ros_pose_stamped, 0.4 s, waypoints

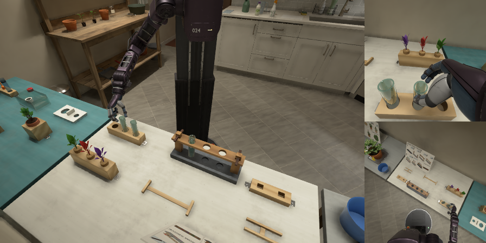R 302 -416 130, 41 35 -84, 65 -76 0, 36, tips 13 15 105, 20 64 105, 5 63 105, -8 34 55, -18 33 50. Base. Camera 1035 -156 724, -75 5 -66, 7 100 0
pose: {position: {x: 0.3022, y: -0.4160, z: 0.1298}, orientation: {x: -0.901, y: -0.330, z: -0.263, w: 0.096}}
gripper: {position: 0.0360}
thumb: {thumb_x: 0.0130, thumb_y: 0.0148, thumb_z: 0.1047}
index: {index_x: 0.0198, index_y: 0.0636, index_z: 0.1053}
middle: {middle_x: 0.0054, middle_y: 0.0632, middle_z: 0.1052}
ring: {ring_x: -0.0085, ring_y: 0.0342, ring_z: 0.0553}
little: {little_x: -0.0183, little_y: 0.0331, little_z: 0.0496}
base: {forward: 0.0000, left: 0.0000, turn_left: 0.000}

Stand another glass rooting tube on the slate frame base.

pose: {position: {x: 0.3045, y: -0.4130, z: 0.1255}, orientation: {x: -0.901, y: -0.330, z: -0.263, w: 0.096}}
gripper: {position: 0.0342}
thumb: {thumb_x: 0.0120, thumb_y: 0.0148, thumb_z: 0.1047}
index: {index_x: 0.0203, index_y: 0.0627, index_z: 0.1053}
middle: {middle_x: 0.0055, middle_y: 0.0622, middle_z: 0.1055}
ring: {ring_x: -0.0085, ring_y: 0.0343, ring_z: 0.0549}
little: {little_x: -0.0181, little_y: 0.0332, little_z: 0.0494}
base: {forward: 0.0001, left: 0.0002, turn_left: 0.000}
